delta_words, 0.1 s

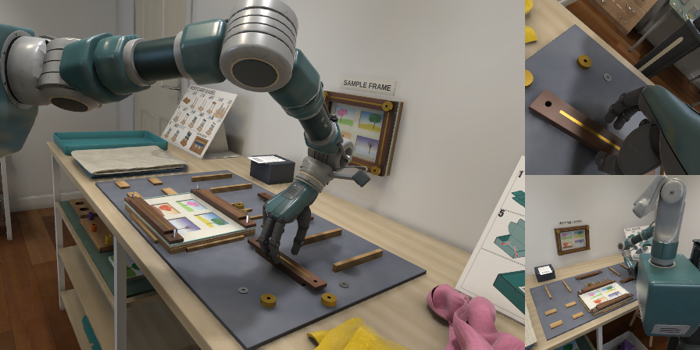R 78 346 688, 0 100 1, -80 1 -60, 38, tips 15 20 124, 24 73 125, 6 73 125, -10 40 66, -21 39 59. Base. Camera 1188, 3 27 96, 100 -10 0

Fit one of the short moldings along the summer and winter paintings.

R down 14 near 1 tipaway 0 open 1t500500500i500500500m500500500r500500500l500500500 B500500500
